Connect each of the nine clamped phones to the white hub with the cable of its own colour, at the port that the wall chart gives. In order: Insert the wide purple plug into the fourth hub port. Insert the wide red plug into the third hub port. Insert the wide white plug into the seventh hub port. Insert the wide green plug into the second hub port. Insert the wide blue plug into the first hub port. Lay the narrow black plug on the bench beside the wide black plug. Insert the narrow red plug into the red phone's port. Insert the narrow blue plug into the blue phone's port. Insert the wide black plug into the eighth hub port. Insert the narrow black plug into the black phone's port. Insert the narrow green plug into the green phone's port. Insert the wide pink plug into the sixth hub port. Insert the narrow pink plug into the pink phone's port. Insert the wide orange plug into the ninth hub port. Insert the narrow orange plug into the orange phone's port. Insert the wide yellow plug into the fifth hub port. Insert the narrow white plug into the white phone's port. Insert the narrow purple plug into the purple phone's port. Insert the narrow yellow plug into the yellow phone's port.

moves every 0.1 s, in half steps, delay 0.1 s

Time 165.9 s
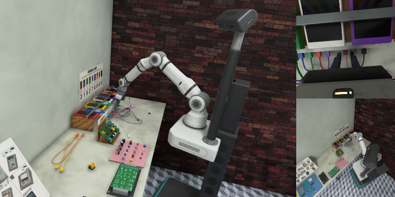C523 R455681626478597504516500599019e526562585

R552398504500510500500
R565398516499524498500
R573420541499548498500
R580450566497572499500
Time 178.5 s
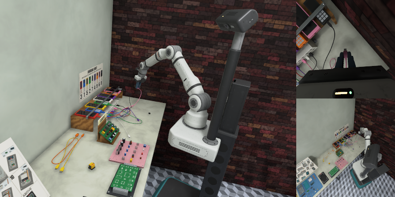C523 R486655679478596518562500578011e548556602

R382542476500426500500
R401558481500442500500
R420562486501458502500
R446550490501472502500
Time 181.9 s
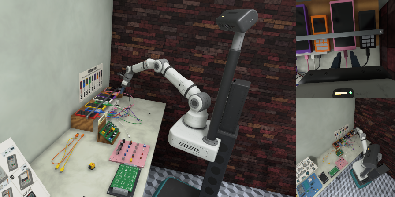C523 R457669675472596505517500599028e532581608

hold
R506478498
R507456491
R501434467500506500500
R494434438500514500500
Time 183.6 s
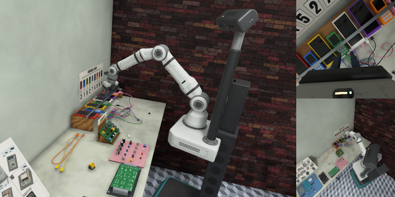C523 R436652599483597518572500569028e524552562

R462500368497530499500
R462500366497532499500
R462502366497532499500
R462504366497532499500
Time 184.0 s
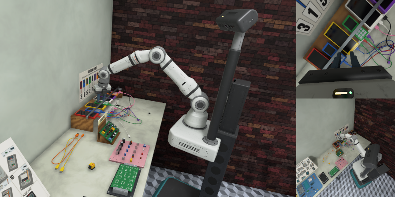C523 R428652572488597520585500552028e518555549

R463514370497530499500
R463524370496530500500
R464538372496530500500
R464548376497530499500
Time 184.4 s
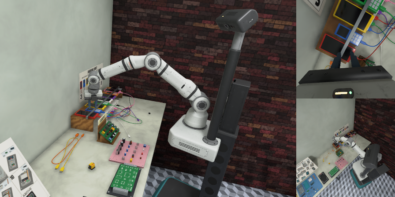C523 R421657546493598520595500533028e511565536

R463558381498528501500
R463566390498526501500
R462570414498520501500
R463572442498514501500
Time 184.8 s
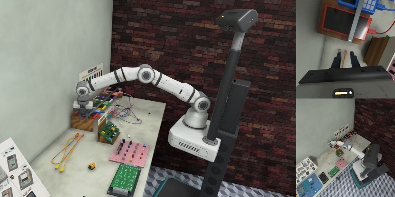C523 R413669524497598521599500515028e503585525

R469562472498508501500
R477546492
R487522501
hold
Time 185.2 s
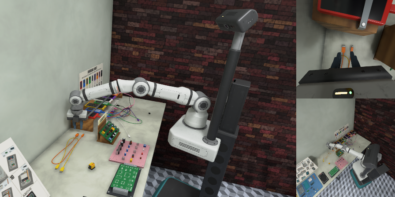C523 R408679521498598520599500511028e499600523

hold
R502500499
hold
R498508501500496500500
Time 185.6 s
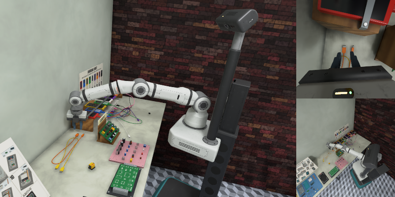C523 R408679521498598520599500512028e499600523

R493522503500488500500
R491540504500484500500
R491550504500484500500
R494546502500488500500
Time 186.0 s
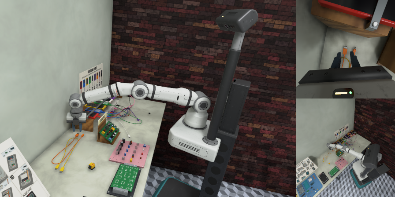C523 R406686522496598520598500521028e498605523

R496536502
R498524501
R500514500
R502510499
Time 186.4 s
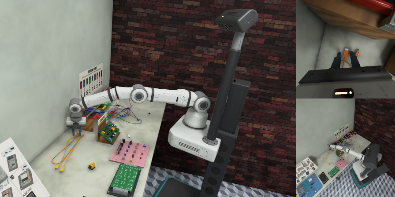C523 R406692522495598520597500523028e498610523

R502508499
R500508500
R500506500
hold
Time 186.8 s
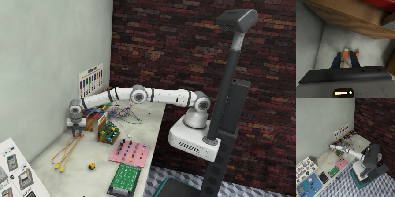C523 R406693522495598520597500523028e497611523

hold
R500504500500500500471
hold
hold
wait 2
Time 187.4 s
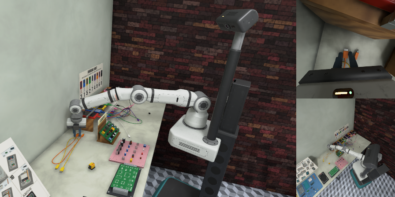C523 R406693522496598520597499523015e497611523

hold
hold
hold
R504482498498498501500
R510458494501494502500
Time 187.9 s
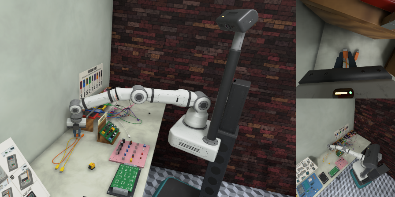C523 R406692522496598519597500524015e498609523

R510420487503480501500
R507394480505464502500
R495374472508446503500
R489366468511432506500
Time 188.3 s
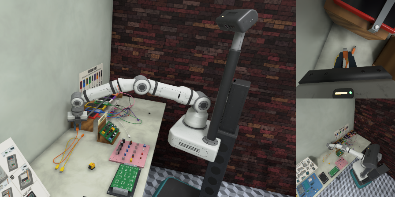C523 R407673518489597521589500545015e502590521

R483362464512426508500
R481360460511428511500
R484360461512432514500
R486358462512436519500
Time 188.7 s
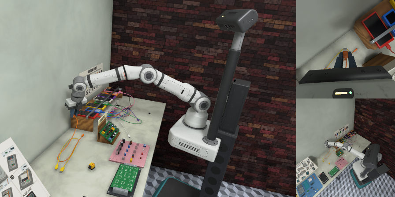C523 R404646511472594519557500582015e509572519

R491358463511442521500
R493358462510448524500
R495358463507452527500
R497356462505454528500
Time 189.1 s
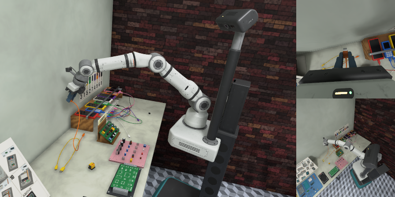C523 R402617503451587511522500598015e520556519

R499354466503458529500
R498354470502462530500
R499354477500470530500
R499352483497476529500
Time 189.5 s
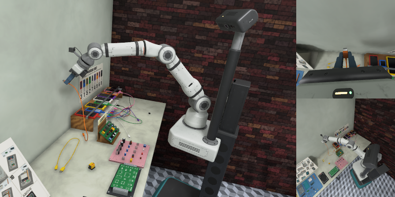C523 R402588497434575497495500600015e531544522

R501352487497482529500
R501352493496488532500
R500350496496492532500
R501348497493492531500
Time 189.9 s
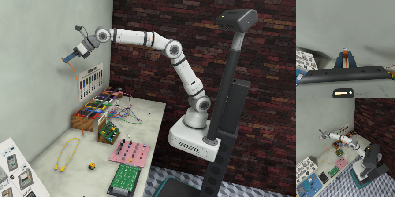C523 R402558495420559488486500599015e538538524

R500352496493492531500
R503356497493492531500
R503366497494492528500
R503384497495494524500
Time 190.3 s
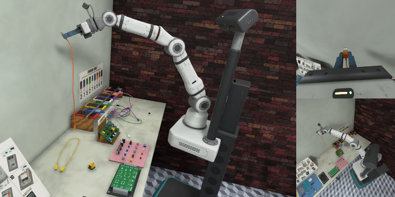C523 R402529494411541481480501598015e540536525

R499414498497494519500
R499440498497496514500
R502468499
hold
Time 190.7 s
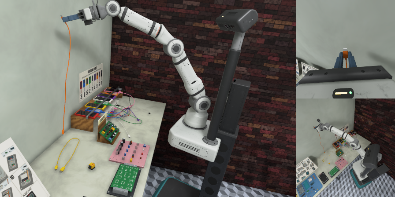C523 R402516494408532478477500597015e539537525

hold
hold
hold
hold
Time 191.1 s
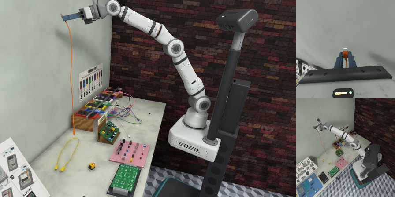C523 R402516494408532478477500597015e539537525

hold
hold
hold
hold
